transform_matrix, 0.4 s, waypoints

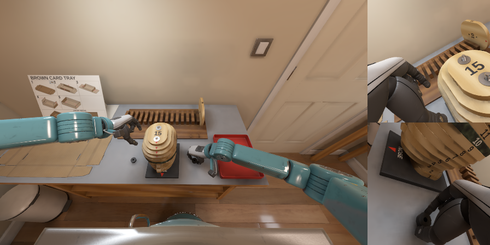R 399 -57 15, 0 0 -100, 57 82 0, 14, tips 15 27 124, 16 67 125, 7 45 63. L 423 192 205, 1 -30 -96, -100 0 -1, 38, tips 15 -10 124, 15 -83 126, 6 -43 74. Base. Head 0 49. Camera 127 0 621, 66 0 -75, 0 -100 0
right matrix: -0.819 0.573 -0.002 0.399 0.573 0.819 0.001 -0.057 0.002 0.000 -1.000 0.015; gripper: 0.014; thumb: 0.015 0.027 0.124; index: 0.016 0.067 0.125; middle: 0.007 0.045 0.063
left matrix: -0.003 -1.000 0.011 0.423 -0.955 0.000 -0.296 0.192 0.296 -0.011 -0.955 0.205; gripper: 0.038; thumb: 0.015 -0.010 0.124; index: 0.015 -0.083 0.126; middle: 0.006 -0.043 0.074
base: 0.000 0.000 0.000
head: 0.000 0.850

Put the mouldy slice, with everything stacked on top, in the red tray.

right gripper: 0.033; thumb: 0.015 0.012 0.124; index: 0.016 0.083 0.125; middle: 0.007 0.043 0.070
left gripper: 0.039; index: 0.015 -0.084 0.126; middle: 0.006 -0.044 0.073
